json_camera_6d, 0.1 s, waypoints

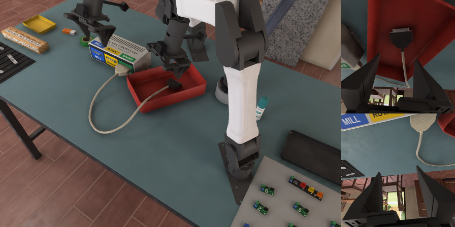R -247 -249 857, -31 80 51, 83 49 -27, 73. L 10 -152 886, -28 68 68, 53 70 -48, 71. Camera 665, 3 -65 -76
{"right": {"position": [-0.247, -0.249, 0.857], "rotation": [0.467, -0.343, 0.815, 0.829, 0.491, -0.269], "gripper": 0.073}, "left": {"position": [0.010, -0.152, 0.886], "rotation": [0.799, -0.229, 0.556, 0.532, 0.701, -0.476], "gripper": 0.071}}

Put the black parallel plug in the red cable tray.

{"right": {"position": [-0.246, -0.249, 0.857], "rotation": [0.467, -0.344, 0.815, 0.829, 0.491, -0.268], "gripper": 0.073}, "left": {"position": [0.012, -0.167, 0.851], "rotation": [0.786, -0.262, 0.559, 0.519, 0.772, -0.368], "gripper": 0.075}}
